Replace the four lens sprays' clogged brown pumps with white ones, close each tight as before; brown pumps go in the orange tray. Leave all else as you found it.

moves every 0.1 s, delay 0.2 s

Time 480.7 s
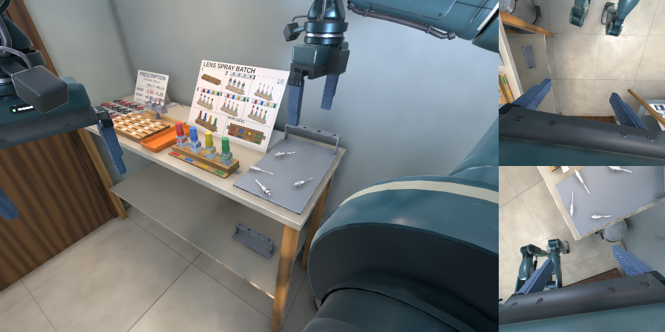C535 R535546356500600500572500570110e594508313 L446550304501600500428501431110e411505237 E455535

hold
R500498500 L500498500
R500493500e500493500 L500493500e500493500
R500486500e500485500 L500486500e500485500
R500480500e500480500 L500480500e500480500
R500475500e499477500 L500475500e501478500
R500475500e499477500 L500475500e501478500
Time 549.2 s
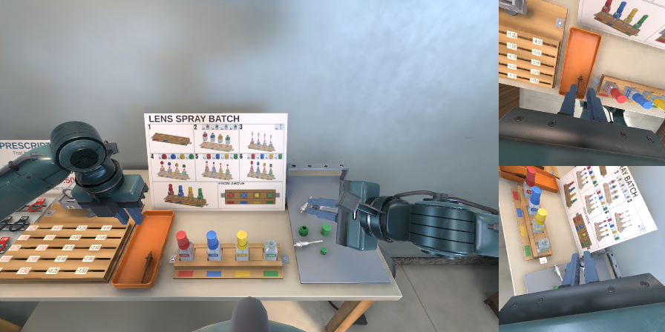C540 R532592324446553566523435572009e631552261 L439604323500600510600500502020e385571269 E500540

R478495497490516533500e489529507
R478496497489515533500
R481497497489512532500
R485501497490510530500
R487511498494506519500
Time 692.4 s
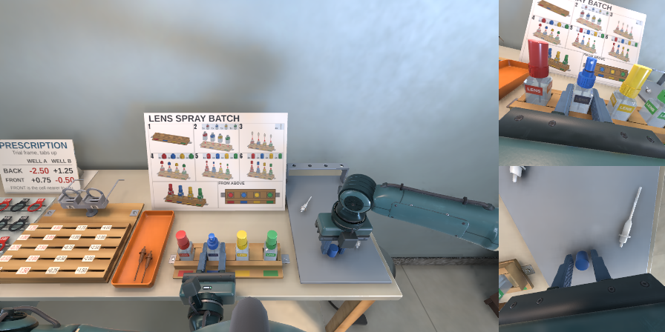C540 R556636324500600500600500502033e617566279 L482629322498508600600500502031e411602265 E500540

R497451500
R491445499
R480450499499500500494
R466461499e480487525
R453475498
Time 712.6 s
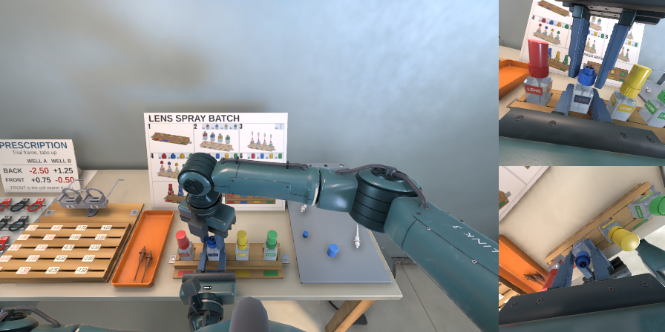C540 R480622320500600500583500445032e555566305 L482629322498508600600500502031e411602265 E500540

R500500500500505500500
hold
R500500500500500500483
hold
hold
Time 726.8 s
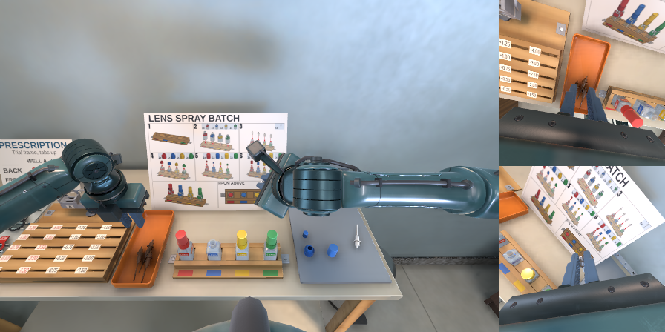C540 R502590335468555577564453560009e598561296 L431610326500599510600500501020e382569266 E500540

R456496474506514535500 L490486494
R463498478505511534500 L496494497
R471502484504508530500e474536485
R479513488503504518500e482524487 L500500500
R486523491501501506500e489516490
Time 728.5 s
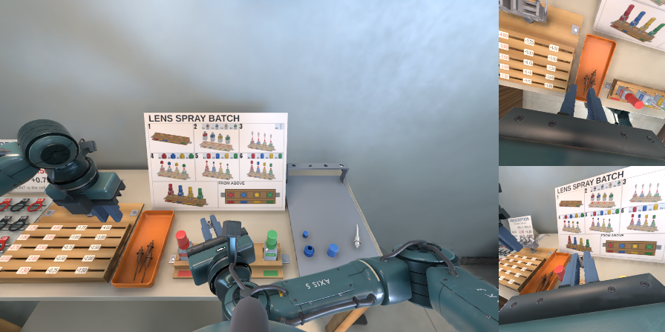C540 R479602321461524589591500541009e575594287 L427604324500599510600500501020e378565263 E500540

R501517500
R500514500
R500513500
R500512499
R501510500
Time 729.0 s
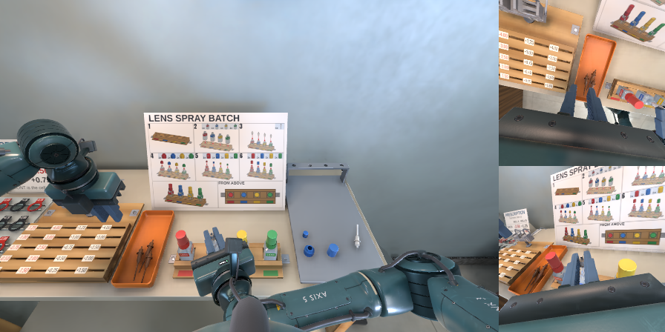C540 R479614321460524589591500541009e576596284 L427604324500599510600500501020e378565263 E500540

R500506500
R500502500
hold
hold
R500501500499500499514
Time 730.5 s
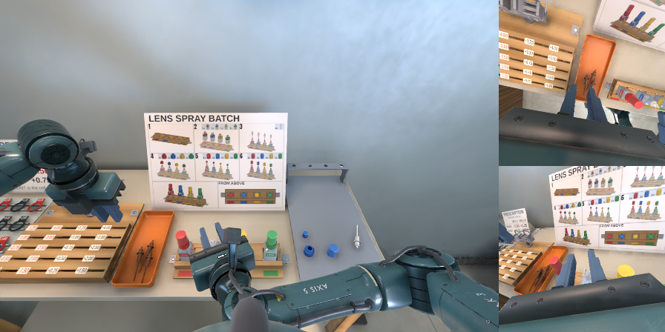C540 R480604321462533586592502540023e575592288 L427604324500599510600500501020e378565263 E500540

R538492503479503497500e527487502
R550499504478504497500e539485497
R558503504477504496500e546481492
R562504504475505495500e548478489
R563503504475506495500e544476487
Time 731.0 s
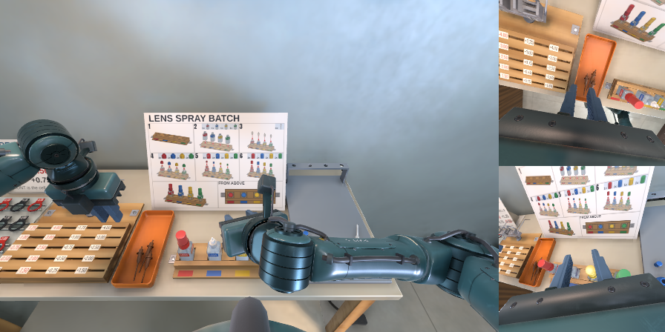C540 R506599323471570566595511530037e592584288 L427604324500599510600500501020e378565263 E500540

R561507504474507493500e537477488
R559514503470509491500
R549525501470509491500
R537538500474508492500
R525545499478507492500
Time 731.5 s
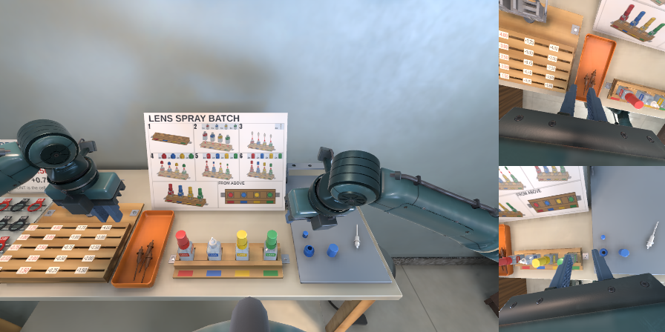C540 R534606324487595529599509513037e609574282 L427604324500599510600500501020e378565263 E500540

R513544497482506493500
R505537497488505494500
R501525499494503497500
R500513500498501499500
R500505500
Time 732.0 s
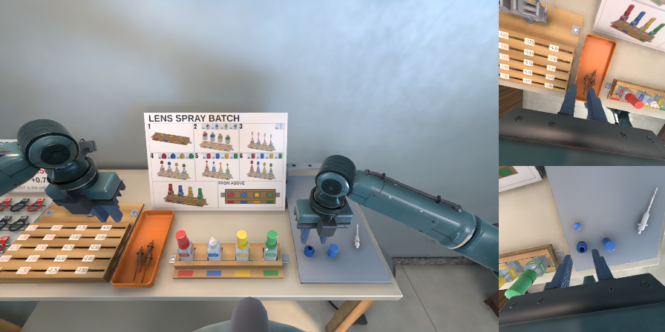C540 R541628323500600500600500501037e605579282 L427604324500599510600500501020e378565263 E500540

R500501500
hold
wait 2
R500505500
R500510501
R500517500
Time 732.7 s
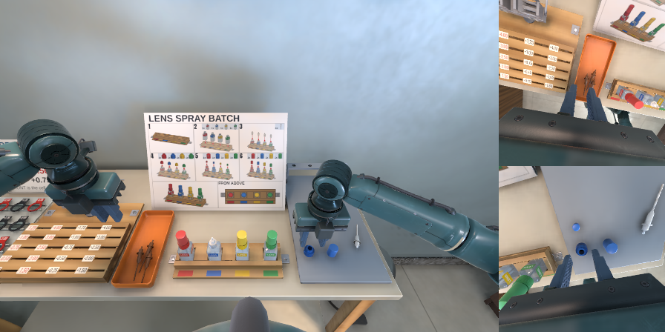C540 R541629324500600500600500501037e605580282 L427604324500599510600500501020e378565263 E500540

R500522500
R500519500
R499513500
R500507500
hold
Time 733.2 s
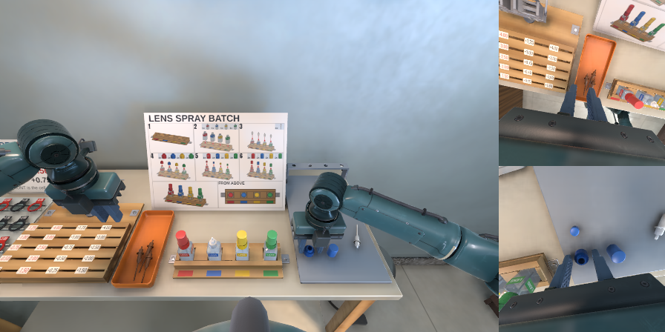C540 R541638324500600500600500502037e604583280 L427604324500599510600500501020e378565263 E500540

hold
R500499500500500500478
hold
hold
hold
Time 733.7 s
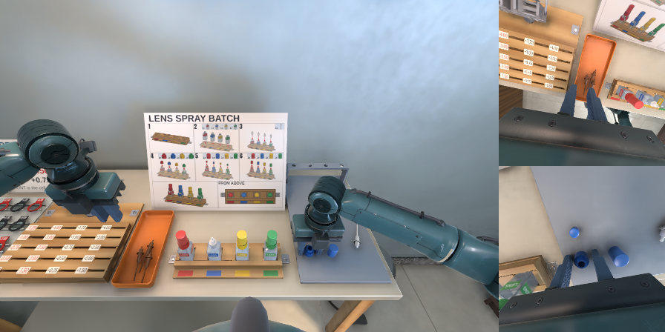C540 R541639324500600500600500502028e604583280 L427604324500599510600500501020e378565263 E500540

hold
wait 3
R500493500
R500485500
R500472500500496500500e504487507
R499462500500490500500
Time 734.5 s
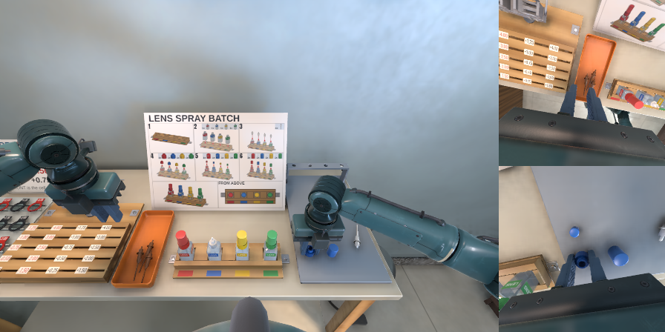C540 R541635324500600500600500502024e604582281 L427604324500599510600500501020e378565263 E500540

R499457500500474500500
R497455500499458500500
R489457500499450500500
R481462499500448501500e491470521
R476473498500448501500e488472521
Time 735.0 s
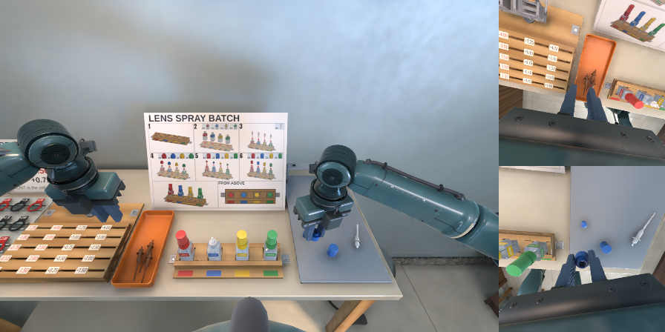C540 R539612324500600500582500557024e605571288 L427604324500599510600500501020e378565263 E500540

R472482498500448501500e481483519
R465491498499448500500e474492519
R459495498500448500500
R454498497500448501500
R450499497500447502500
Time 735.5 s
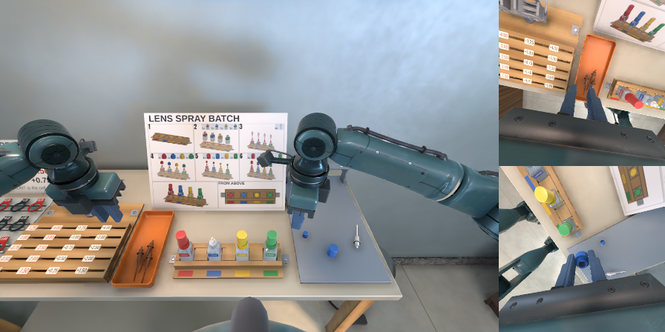C540 R524603322501600500507500600024e593562299 L427604324500599510600500501020e378565263 E500540

R449500498500448501500
R449500498501448501500
R451500497501449502500
R454501497500450502500
R463503498500455501500
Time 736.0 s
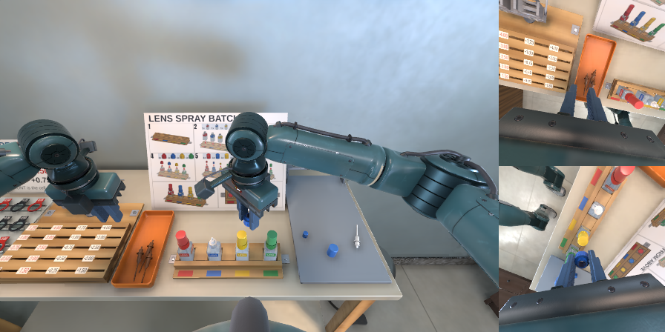C540 R494603321500600500414500551024e568559307 L427604324500599510600500501020e379565263 E500540

R474507499500461501500e477494501
R485516499500466501500
R491522499500471501500
R496520500501479501500
R499513500501486501500
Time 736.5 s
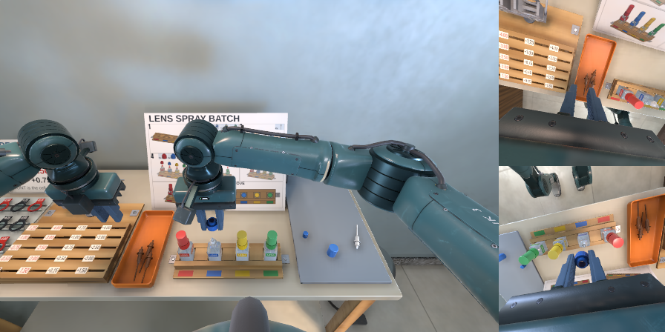C540 R480609320500600500402500481024e555558307 L427604324500599510600500501020e378565263 E500540

R500506500
hold
R500500500500500500500
hold
hold
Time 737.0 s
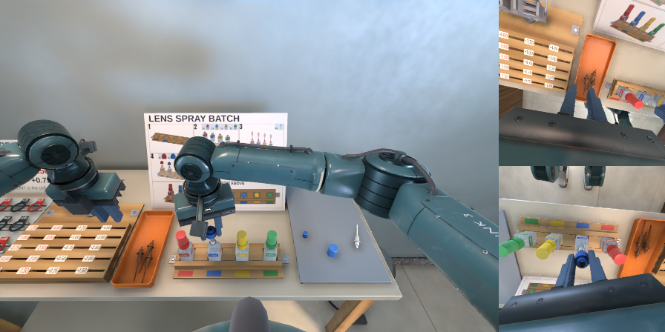C540 R480613320500600500405500469024e556560307 L427604324500599510600500501020e378565263 E500540

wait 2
R500504499
R501508498
R501512498
R501514498
R501512498
R500507500
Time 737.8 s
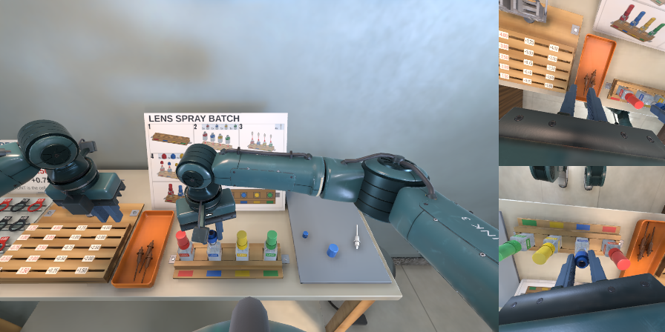C540 R481618319500600500405500469024e556562306 L427604324500599510600500501020e378565263 E500540

R500503500
R500501500499500500514
hold
hold
hold
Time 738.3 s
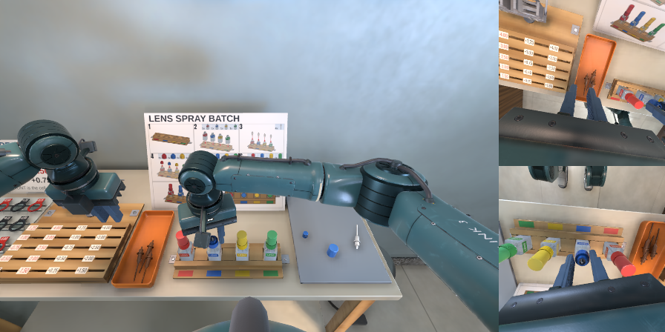C540 R481620319500600500405499469037e556563306 L427604324500599510600500501020e378565263 E500540

hold
R500503500
R500505500
R500504500
hold
hold
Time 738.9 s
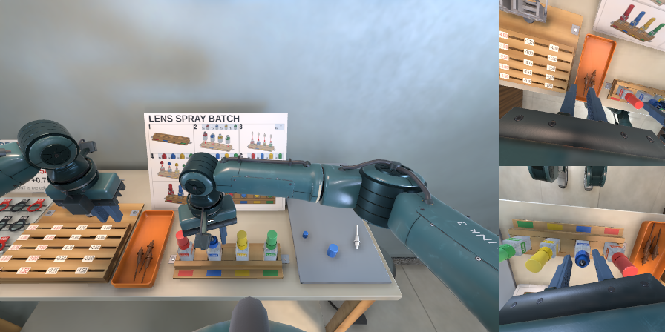C540 R481621319500600500405500469038e556564305 L427604324500599510600500501020e378565263 E500540

hold
hold
R499499500
R499498501500500500478
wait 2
R499500500
hold
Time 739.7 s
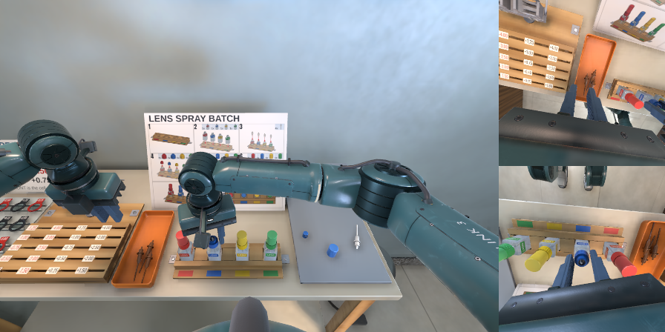C540 R480621319500600500405499469024e556564306 L427604324500599510600500501020e378565263 E500540

R500500500
hold
hold
R500499500
hold
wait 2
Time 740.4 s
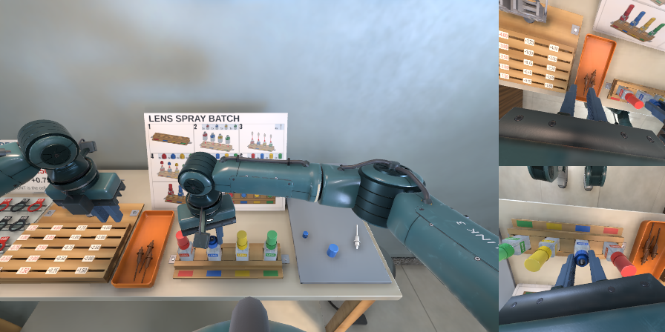C540 R480620319500600500405499469024e555564306 L427604324500599510600500501020e378565263 E500540

hold
R500501500
R500502500
R500503500
R500503500
hold
hold
R500501500
R500500500500500500514
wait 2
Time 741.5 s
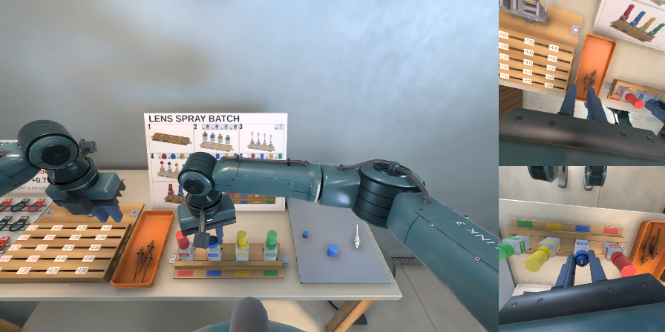C540 R480621319500600500405500469024e555564306 L427604324500599510600500501020e378565263 E500540

hold
hold
R500501500
R500502500
hold
hold
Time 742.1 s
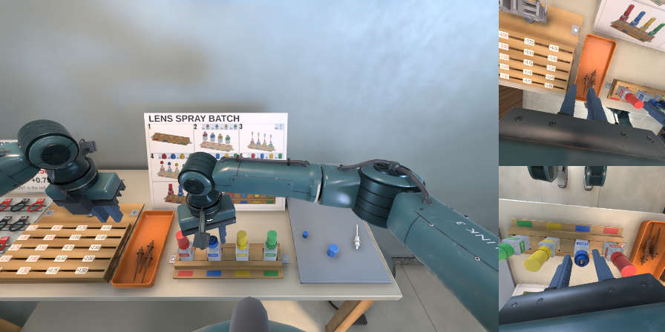C540 R480621319500600500405499469038e555564305 L427604324500599510600500501020e378565263 E500540

hold
hold
hold
R500499500
R500498500501500500478
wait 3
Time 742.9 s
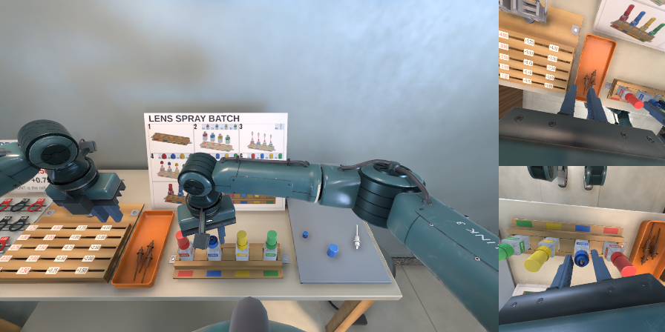C540 R480621319500600501405500469024e555564306 L427604324500599510600500501020e378565263 E500540

hold
R500499500
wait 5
R499501500
R499502500
R500503500
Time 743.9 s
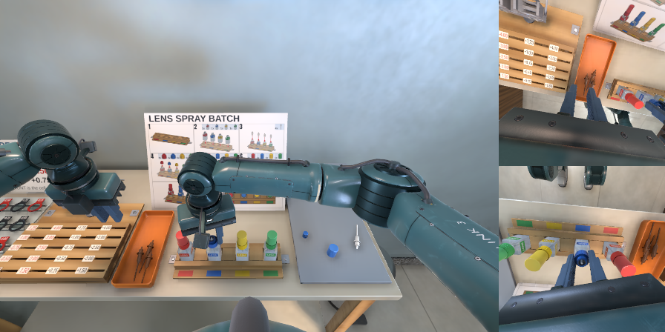C540 R480621319500600501405500469024e555564306 L427604324500599510600500501020e378565263 E500540

R500503500
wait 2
R500501500
R500500500499500500514
hold
R500499500
hold
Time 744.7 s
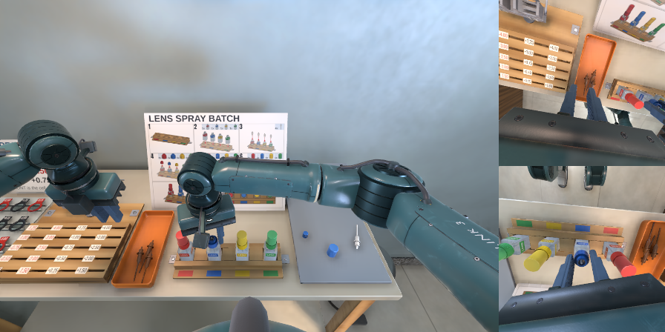C540 R480621319500600500405500469038e555564305 L427604324500599510600500501020e378565263 E500540

R500500500
R500502500
hold
R500501500
R500501500
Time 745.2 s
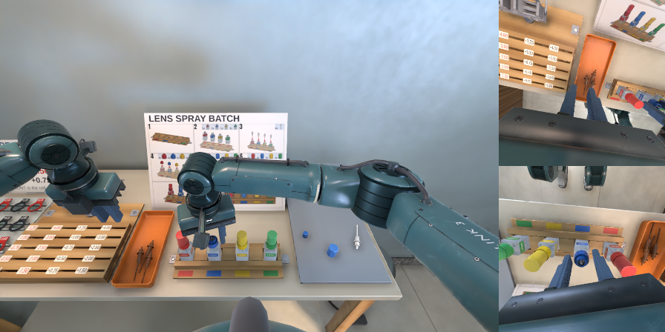C540 R480621319500600500405500469038e555564305 L427604324500599510600500501020e378565263 E500540

hold
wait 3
R500500501500500500478
hold
R500500500
hold
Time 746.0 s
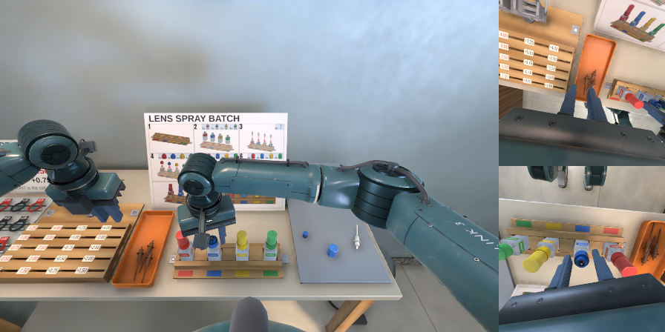C540 R480621319500600500405500469025e555564305 L427604324500599510600500501020e378565263 E500540

hold
hold
R500501500500521499500
R500501500501543499500
R500501500501550499500
R500501500500551500500e500506498
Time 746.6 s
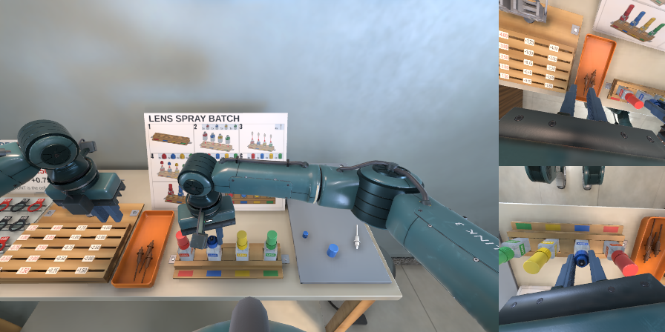C540 R480621319500600500400500500024e555565305 L427604324500599510600500501020e378565263 E500540

R500501500500551499500
R500501500500552499500
R500501500500552499500
R500501500500551499500
R500501499500550499500
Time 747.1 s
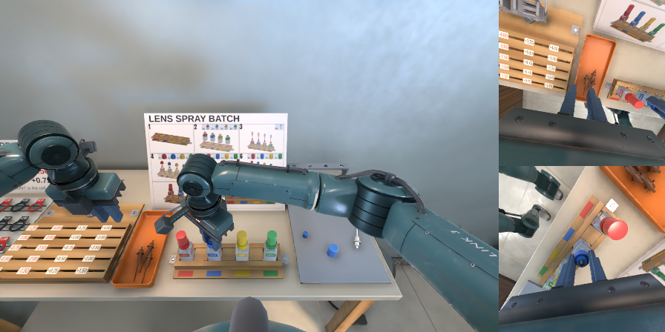C540 R480621319500600501445499583024e554570303 L427604324500599510600500501020e378565263 E500540

R501501499500551500500
R501502499499551500500
R500502499499552499500
R500502499499552499500
R500502499499550500500e497510495
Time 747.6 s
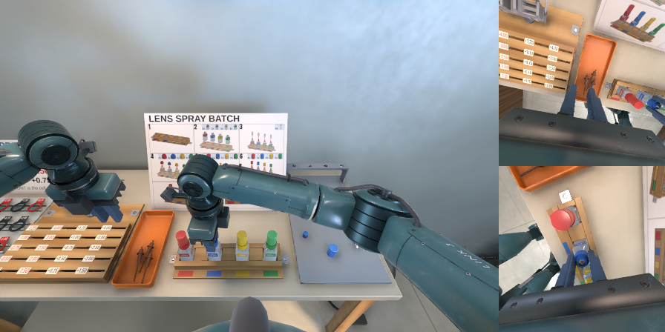C540 R480621319500600501538499592024e553576300 L427604324500599510600500501020e378565263 E500540

R500502499500551500500
R500502499500551499500
R500502500499550499500e497506496
R500502500499551500500e499503498
R500502499500552500500e500501499
